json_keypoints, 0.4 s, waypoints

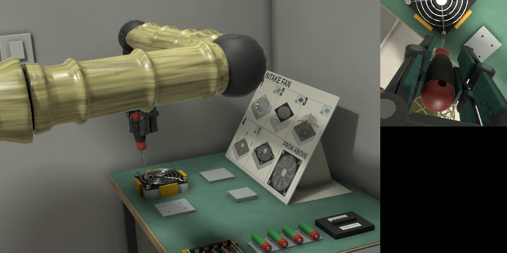R 670 157 205, 0 0 -100, 14 -99 0, 31. Base. Camera -109 -1119 631, 57 78 -28, 80 -60 -6
{"arm": {"points": [670.0, 156.4, 324.7, 666.5, 182.1, 204.7, 673.6, 131.7, 204.6]}, "base": [0.0, 0.0, 0.000]}

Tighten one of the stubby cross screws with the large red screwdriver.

{"arm": {"points": [670.1, 157.2, 324.2, 663.7, 165.6, 204.2, 676.1, 149.9, 204.2]}}
